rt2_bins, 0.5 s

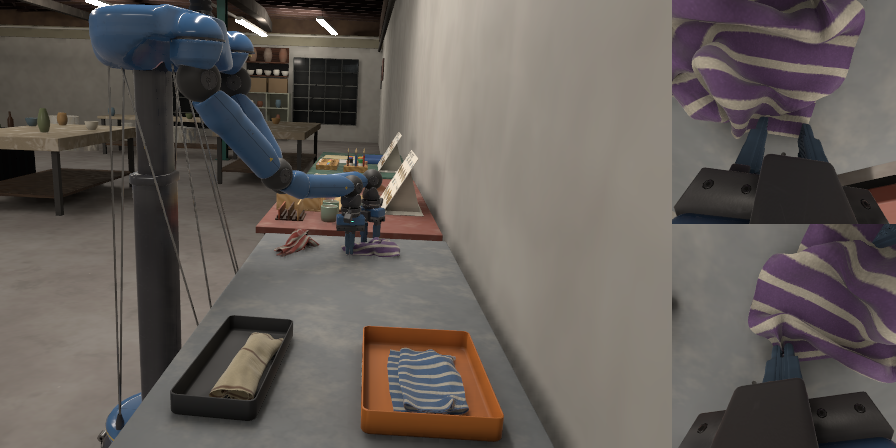R 486 180 814, 0 0 -100, 100 9 0, 2. L 559 309 820, 1 -1 -100, -84 55 -2, 41. Base. Camera 500 -1744 1342, -3 97 -22, 100 4 4

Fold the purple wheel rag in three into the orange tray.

0 128 128 128 128 128 128 255 128 128 123 128 128 129 161 128 128 128
